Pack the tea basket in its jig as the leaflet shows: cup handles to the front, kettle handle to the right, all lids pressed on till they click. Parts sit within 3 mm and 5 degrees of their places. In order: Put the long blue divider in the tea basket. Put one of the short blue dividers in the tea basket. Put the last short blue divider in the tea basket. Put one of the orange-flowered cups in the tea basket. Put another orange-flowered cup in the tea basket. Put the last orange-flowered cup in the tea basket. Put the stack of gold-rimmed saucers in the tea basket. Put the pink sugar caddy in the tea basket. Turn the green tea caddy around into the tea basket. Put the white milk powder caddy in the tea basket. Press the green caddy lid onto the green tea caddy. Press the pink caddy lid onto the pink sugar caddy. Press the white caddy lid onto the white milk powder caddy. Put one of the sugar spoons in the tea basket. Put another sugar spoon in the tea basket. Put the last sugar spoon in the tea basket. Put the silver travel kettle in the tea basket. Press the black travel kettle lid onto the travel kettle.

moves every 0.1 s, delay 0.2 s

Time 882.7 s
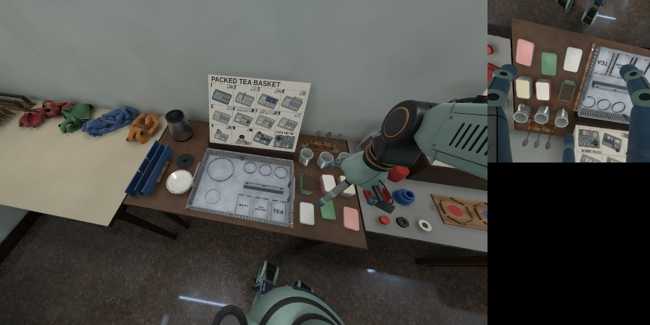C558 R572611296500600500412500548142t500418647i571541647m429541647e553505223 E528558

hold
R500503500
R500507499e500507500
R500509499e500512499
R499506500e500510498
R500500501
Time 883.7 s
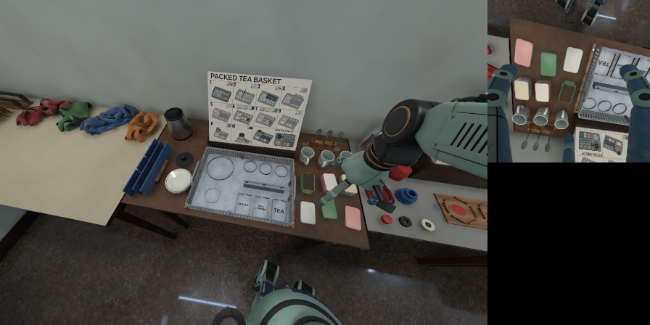C558 R571611296500600500412500548142t500418647i571541647m429541647e553505222 E528558

R491500505500508500500t500512500i490494500m510494500
R481500512500516500500
R470500519500525500500t500510499i491495499m509495499
R461500524500533500500t500507499i491495499m509495499
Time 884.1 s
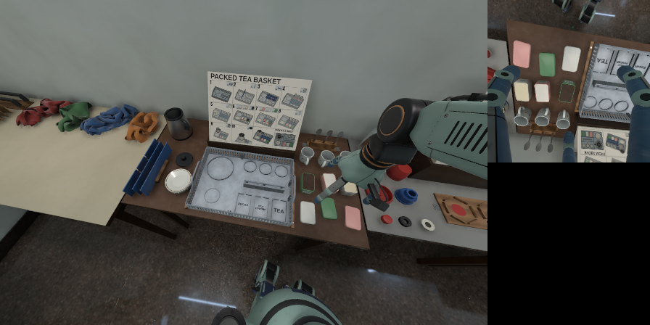C558 R567611299500600500419500558128t500428647i563536647m437536647e553506224 E528558

R455500527500538500500t500506500i490495500m510495500
R454501528501538501500t500506500i490494500m510494500
R454501529501539501500t500506500i489494500m511494500
R454500529501540501500t500507500i490494500m510494500
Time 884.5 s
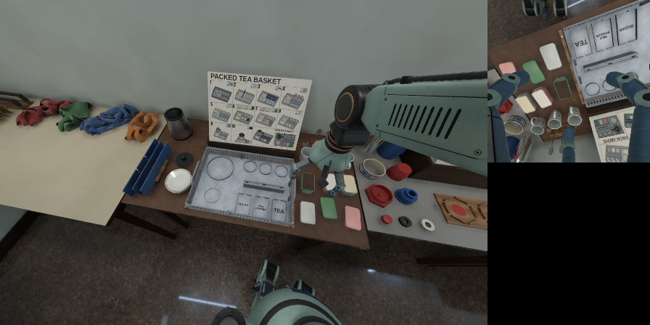C558 R549611310501600500460501592106t500436647i552530647m448530647e552508233 E528558

R453500529501540501500t500508500i490494500m510494500
R453501528501539501500t500508500i490494500m510494500
R454502528500539501500t500509500i490494500m510494500
R455502529501539501500t500509500i490494500m510494500
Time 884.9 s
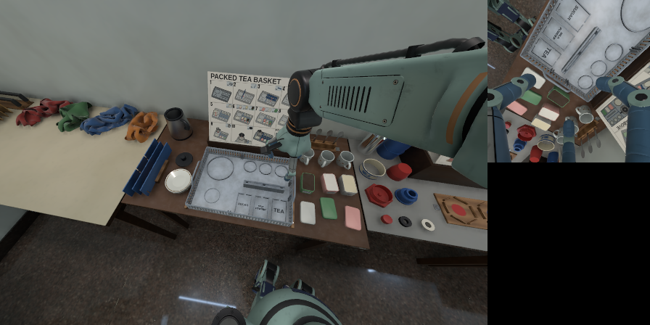C558 R529611323501600500519500598082t500445646i540523647m460523647e546512246 E528558

R454503529501539501500t500511500i490494500m510494500
R454505528501539501500t500512500i490494500m511494500
R455506528501539501500t500512500i489494500m511494500
R455507528501539501500t500512500i489494500m511494500
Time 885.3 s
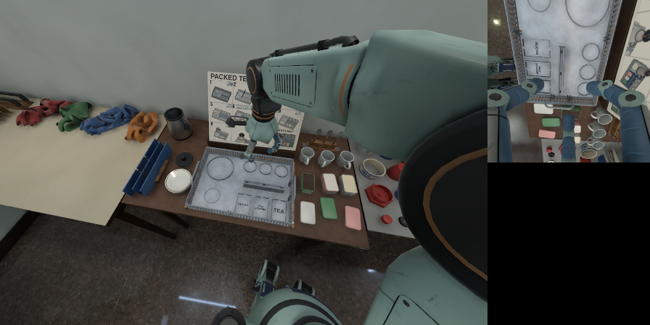C558 R509612335501600499570500571055t500458647i528516647m472516647e537520259 E528558

R454510529501539501500t500512500i495497500m505497500
R454513529501539501500t500512500i495497500m505497500
R456516528501538501500t500512500
R458519526501536501500t500506497i488493495m512493495
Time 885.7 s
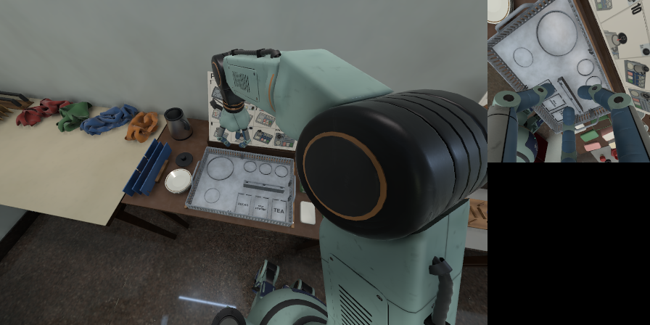C558 R489616348500600499598500520031t500473647i519511647m481511647e524533271 E528558

R459524525501535501500t500504500i498499500m501499500
R463530524501532500500t500507497i491495495m509495495
R471537519501525500500t500515494i485491490m515491490
R480541514501517501500t500499501i504502502m496502502
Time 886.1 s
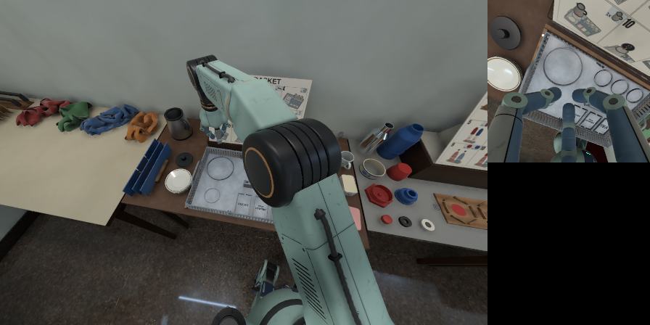C558 R472626359500600499595499468016t500482645i512507645m487507645e511554282 E528558

R490534508501510501500
R497523503
R500511501
R500505500500500500500
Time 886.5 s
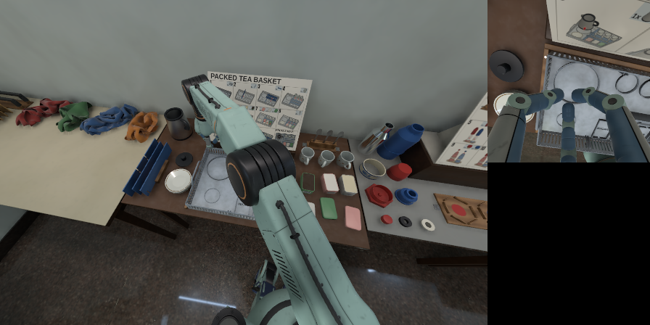C558 R466640363500600500588500453019t500481646i515508646m485508646e507567286 E528558

hold
hold
hold
B500503503
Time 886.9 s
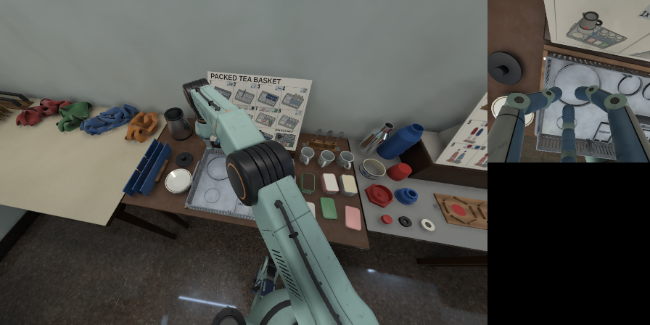C558 R466642363500600500588500452022t500481646i516509647m484509647e506567286 E528558

B501508508
B501514514
B502520519
B502525524
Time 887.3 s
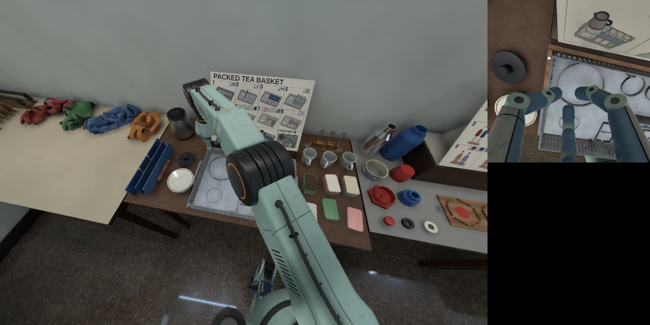C558 R466642363500600500588500453022t500481646i516509647m484509647e506567287 E528558

B502529528
B502532531
B502533533
B502534535
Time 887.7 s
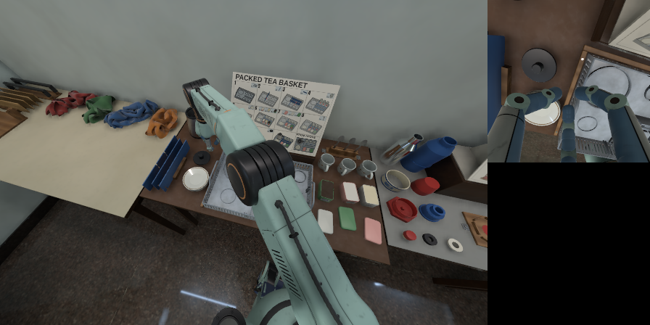C558 R466642363500600500588500453022t500481646i516509647m484509647e506567286 E528558

B502535535
B502535534
B502534533
B502531530
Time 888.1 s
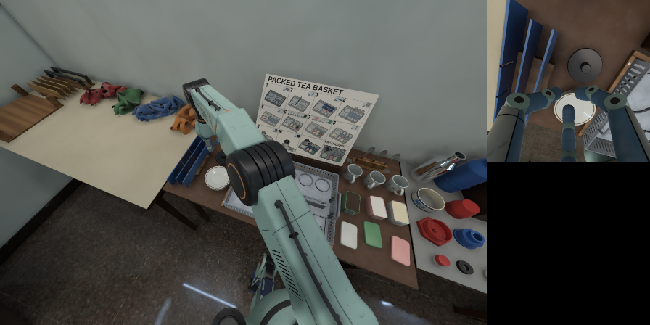C558 R466642363500600500588500453022t500481646i516509647m484509647e506567286 E528558

B502527527
B502522522
B502517517
B501512512
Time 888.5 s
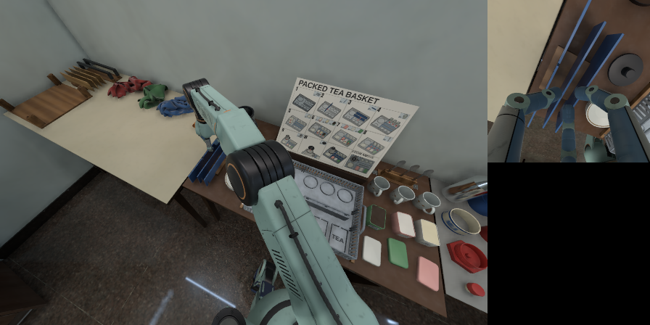C558 R466642363500600500588500453022t500481646i516509647m484509647e507567286 E528558

B500507507
hold
hold
hold
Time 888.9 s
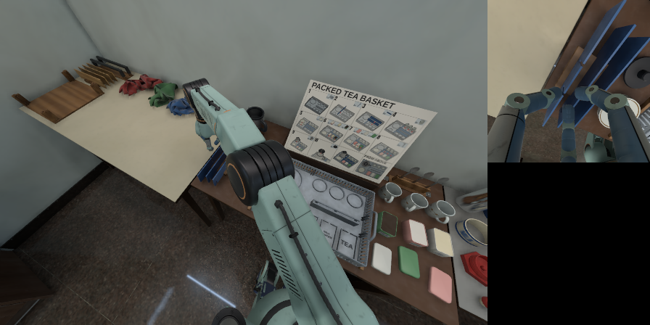C558 R466642363500600500588500453022t500481646i516509647m484509647e507567286 E528558

hold
hold
R500491500
R500480500
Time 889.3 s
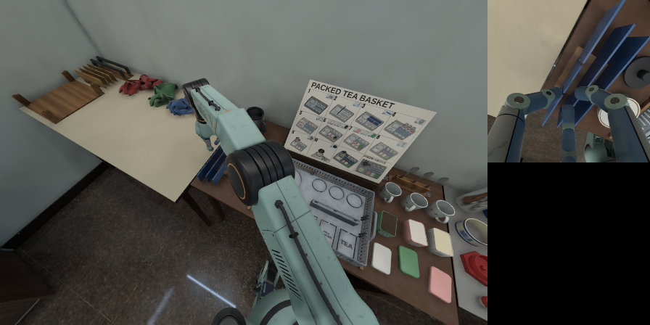C558 R466642363500600500588500453022t500481646i516509647m484509647e507567286 E528558

R500468499
R500459499
R500453500
R500452500
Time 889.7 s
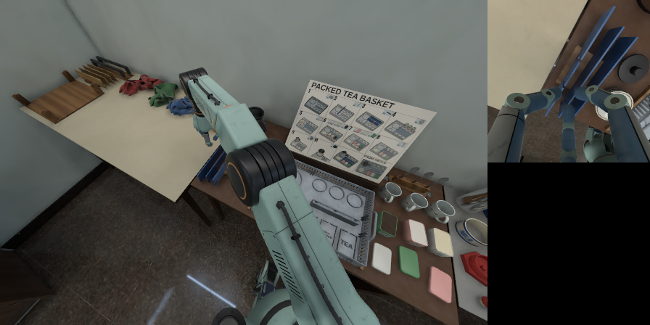C558 R466629363500600500588500453022t500481646i516509647m484509647e507564285 E528558

R501463499e491529505
R502482498e494519503
hold
R501501499
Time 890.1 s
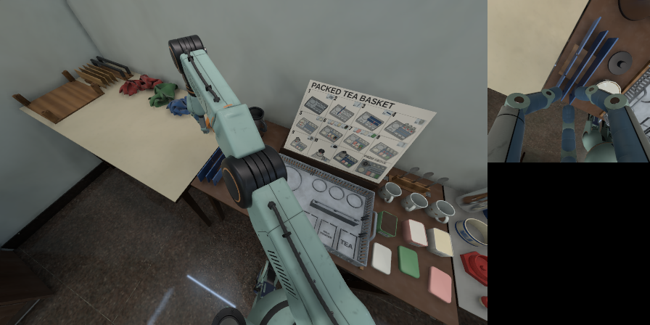C558 R466613363500600501588501453022t500481646i516509647m484509647e504572287 E528558

hold
hold
R501508501e506483497
R503517501e510473495
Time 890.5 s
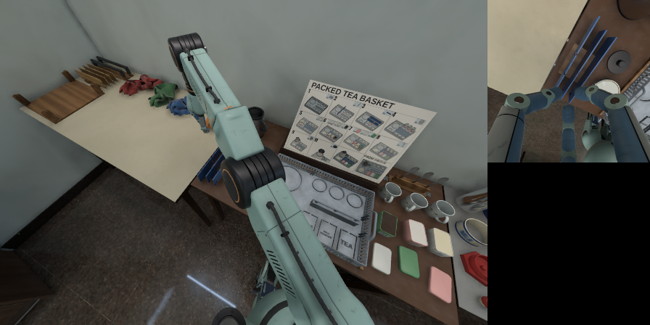C558 R466613362500600500588500453022t500481646i516509647m484509647e504572287 E528558

R504526501500501500500
R502535501
R500540502
R500543501
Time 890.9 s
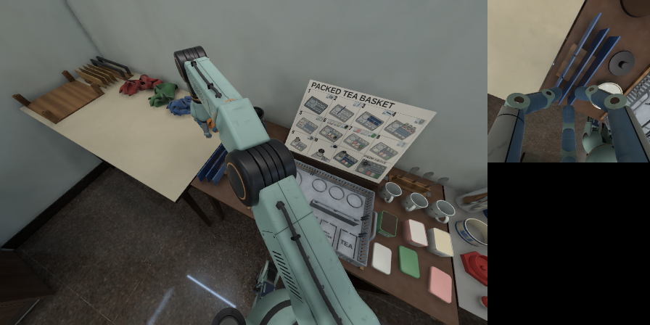C558 R468624363500600500588500452022t500481646i516509647m484509647e507564286 E528558

R500541500
R500535500
R500526501
R500517501
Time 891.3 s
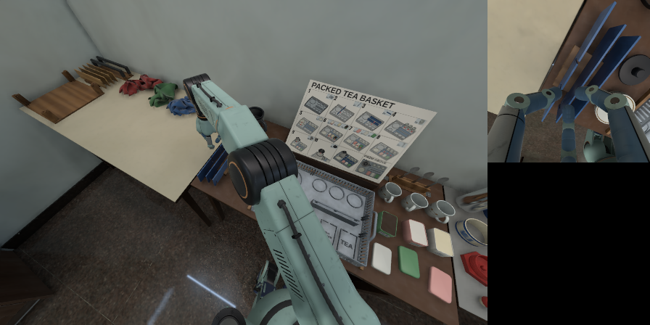C558 R468642363500600500588500452022t500481646i516509647m484509647e507566287 E528558

R501509500
R500503500
hold
hold
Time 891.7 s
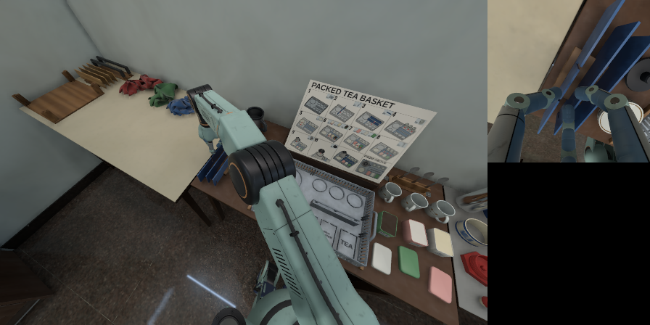C558 R468647363500600500588500452022t500481646i516509647m484509647e507568287 E528558

R501506501
R502514501
R502520501
R501522501
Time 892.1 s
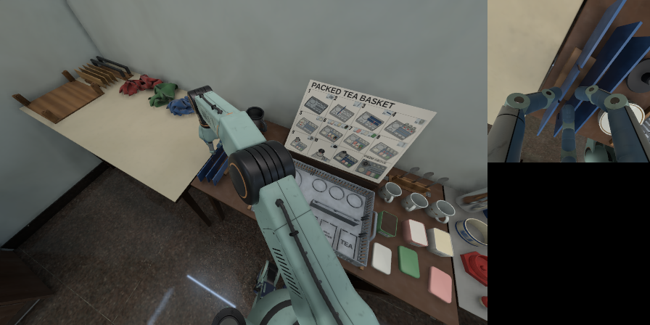C558 R468650363500600500588500452022t500481646i516509647m484509647e507569288 E528558

R501520500
R500514500
R500507500
hold
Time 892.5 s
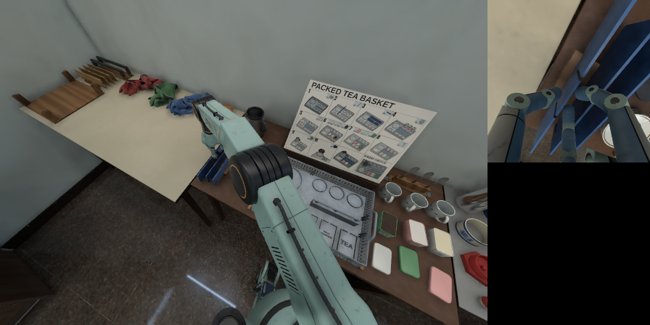C558 R469658363500600500588500452022t500481646i516509647m484509647e507573289 E528558

hold
R500500500
Rt500505500i495497500m505498500
hold
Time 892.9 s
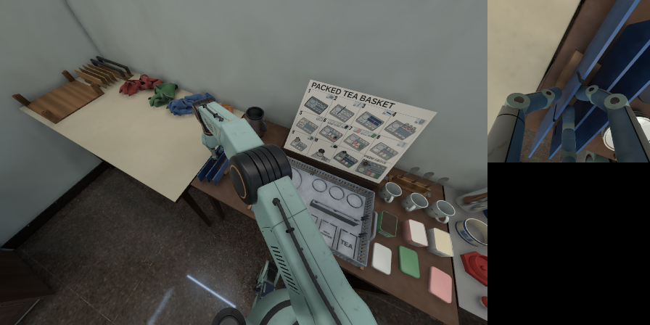C558 R469658363500600500588500452022t500481646i516509647m484509647e507573289 E528558

Rt500505500i495497500m505497500
Rt500505500i495497499m505497499
Rt500505500i495497499m505497499
Rt500505500i495497500m505497500
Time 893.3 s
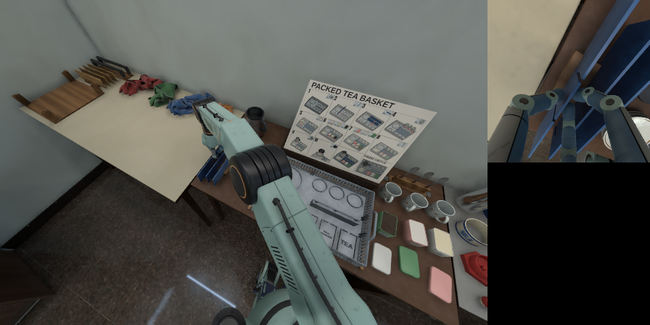C558 R469658363500600500588500452010t500487646i511506647m489506647e507573289 E528558

Rt500499500i500500499
Ri501500500m505497500
Rt500508496i491495495m508495495
Rt500521489i477486484m521487483
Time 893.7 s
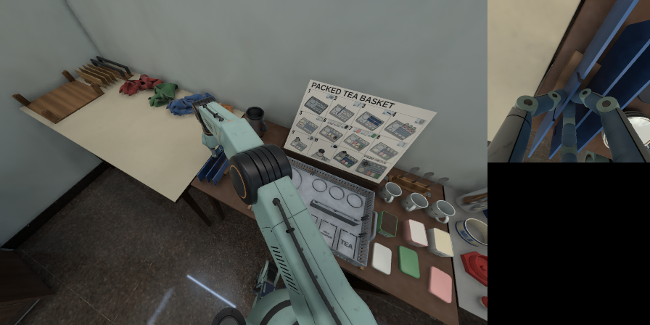C558 R469658363500600500588500452006t500487647i509506647m493505648e507573289 E528558

Rt500531480i466480469m531481468
Rt500531478i465479465m534479464
R500498500
R500490500t500530478
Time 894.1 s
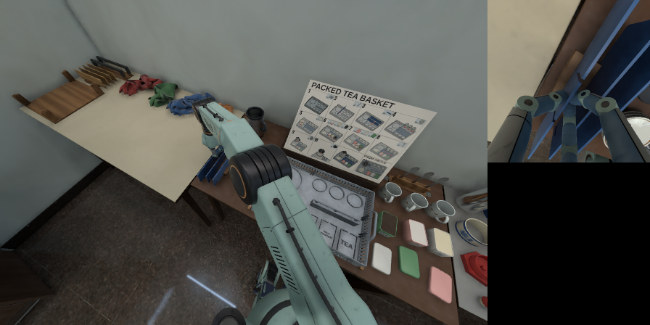C558 R469659363500600500588500452000t500490646i505504645m495504646e507573289 E528558

R500479500
R503467498
R508458496
R519460490
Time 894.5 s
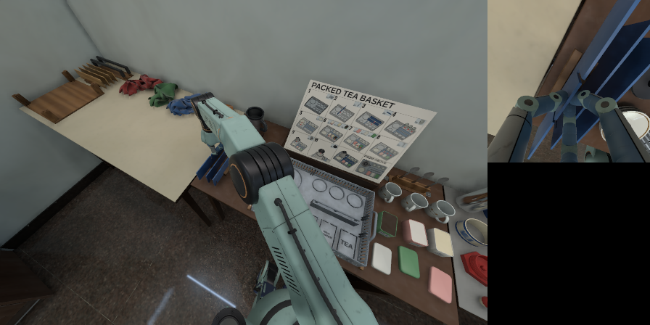C558 R469650363500600500588500452000t500491646i505504645m495504646e508568287 E528558

R531467484
R540481479
R544492477
R545498476
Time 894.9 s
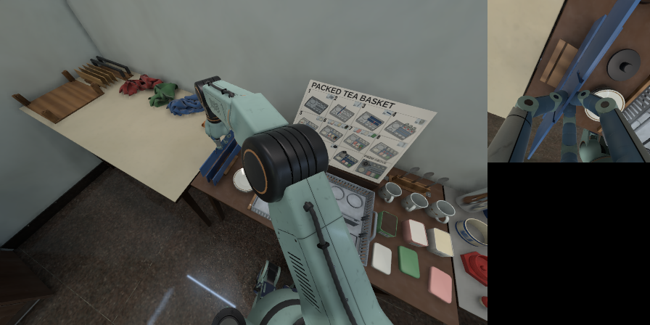C558 R481636357500600501588500452000t500491646i505504645m495504646e517548281 E528558

R546499475
R546499476
R545500476
R545500476
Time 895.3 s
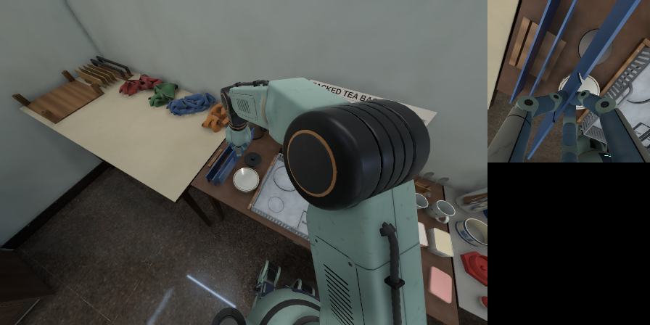C558 R501636346500600501588501452000t500491646i505504645m495504646e529533273 E528558

R546500476
R546500476
R546500475
R546499475
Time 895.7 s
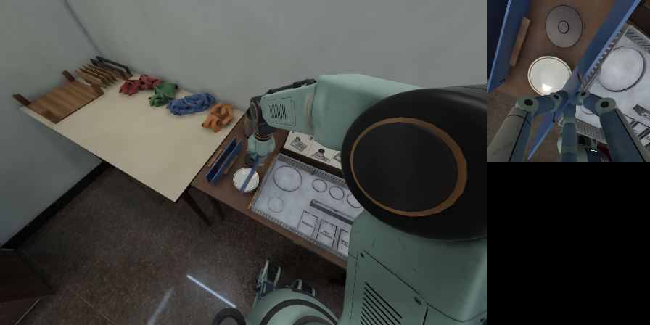C558 R521636335500600501588501452000t500491646i505504645m495504646e540524265 E528558

R545499476499500499500
R546500476
R546500476
R545500476
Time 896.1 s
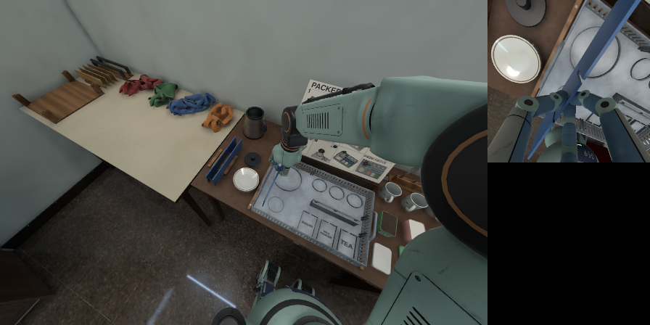C558 R541636323500600500588500452000t500491646i505504645m495504646e549518256 E528558

R544501477
R542507478
R535513482
R522516489
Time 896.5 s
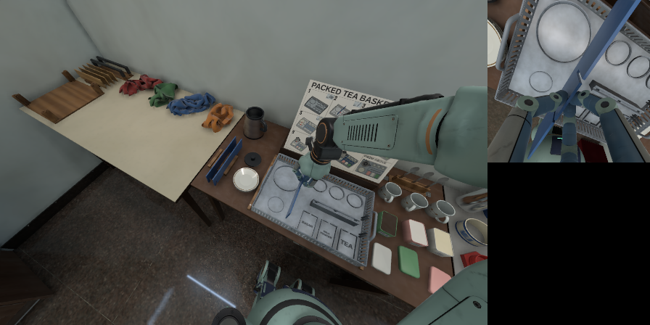C558 R560637313500600500588500452000t500491646i505504645m495504646e555515250 E528558

R509516495
R503511499
hold
hold
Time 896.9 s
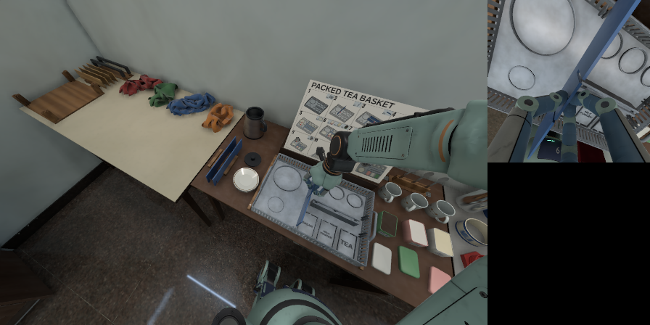C558 R567643310500600500588500452000t500491646i505504645m495504646e558516252 E528558

hold
R499500499
R498501498501500500500
R498502498
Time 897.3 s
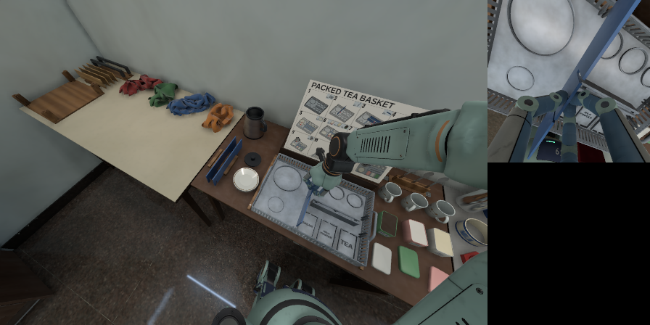C558 R567643310500600500588499452000t500491646i505504645m495504646e557516252 E528558

R499503499501500500500
R500504500
R500505500
R500505499
